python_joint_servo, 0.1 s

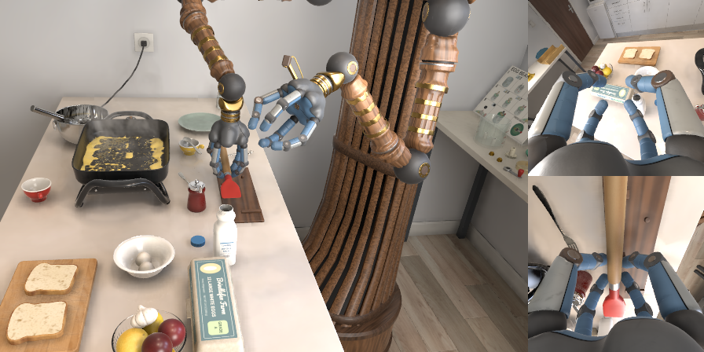R joints 35 89 -123 112 75 -60 -20, 566 -126 85, 1 0 -100, -21 98 0, 35, tips 0 -32 178, 24 1 177, 2 23 178, -31 -1 178. L joints 45 16 -59 137 -5 -83 133, 712 181 372, 90 -1 -43, 17 -91 38, 55, tips 0 37 179, 37 0 179, 0 -37 179, -36 0 179. Torso joints 545. Base. Camera 1450 920 844, -62 -61 -49, -73 68 8
right.servo_j([0.609, 1.561, -2.148, 1.960, 1.306, -1.044, -0.356])
right.gripper.move(0.035)
right.move_thumb(0.000, -0.032, 0.178)
right.move_index(0.024, 0.001, 0.177)
right.move_middle(0.002, 0.023, 0.178)
right.move_ring(-0.031, -0.001, 0.178)
left.servo_j([0.784, 0.280, -1.028, 2.390, -0.086, -1.449, 2.322])
left.gripper.move(0.055)
left.move_thumb(0.000, 0.037, 0.179)
left.move_index(0.037, 0.000, 0.179)
left.move_middle(0.000, -0.037, 0.179)
left.move_ring(-0.036, 0.000, 0.179)
torso.move(0.545)
base.move(0.000, 0.000, 0.000)

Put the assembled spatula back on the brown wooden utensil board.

right.servo_j([0.608, 1.553, -2.153, 1.956, 1.297, -1.042, -0.354])
right.gripper.move(0.020)
right.move_thumb(0.000, -0.023, 0.174)
right.move_index(0.016, -0.007, 0.173)
right.move_middle(-0.007, 0.012, 0.172)
right.move_ring(-0.016, 0.005, 0.172)
left.gripper.move(0.054)
left.move_index(0.036, 0.000, 0.179)
left.move_middle(0.000, -0.037, 0.178)
